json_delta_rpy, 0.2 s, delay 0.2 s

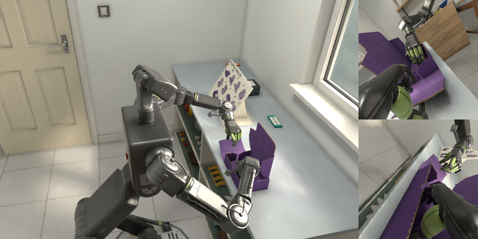R 484 -22 778, 24 1 -97, 4 100 2, 73, tips 14 3 124, 21 90 126, 4 91 125, -13 92 121, -27 94 108. L 515 206 801, -2 -36 -93, 0 93 -36, 30, tips 16 -16 107, 16 -78 108, 6 -43 74, -10 -40 66, -21 -39 60. Base. Camera -123 -1035 1905, 22 80 -56, 97 -25 1

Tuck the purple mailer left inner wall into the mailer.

{"left": {"position": {"x": -0.2, "y": -10.0, "z": 17.7}, "rotation": {"roll": -4.3, "pitch": -0.1, "yaw": 0.0}, "grip": 0.30}}
